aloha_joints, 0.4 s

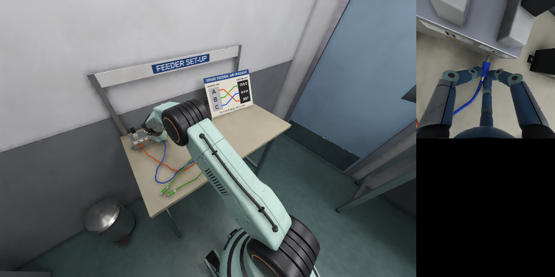R joints -8 49 72 149 -29 -49, 711 38 48, 45 -18 -87, -18 -98 11, 7, tips 0 -15 145, 4 8 143, -7 8 143. Torso joints 279. Base. Camera 38 163 682, 57 -41 -71, -58 -81 0
[-0.134, 0.849, 1.258, 2.593, -0.509, -0.856, 0.05, 0.000, -0.015, 0.145, 0.004, 0.008, 0.143, -0.007, 0.008, 0.143, 0.279, 0.000, 0.000, 0.000]

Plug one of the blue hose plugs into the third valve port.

[-0.132, 0.870, 1.214, 2.613, -0.527, -0.881, 0.05, 0.000, 0.005, 0.134, -0.014, -0.007, 0.127, 0.012, -0.007, 0.128, 0.279, 0.000, 0.000, 0.000]
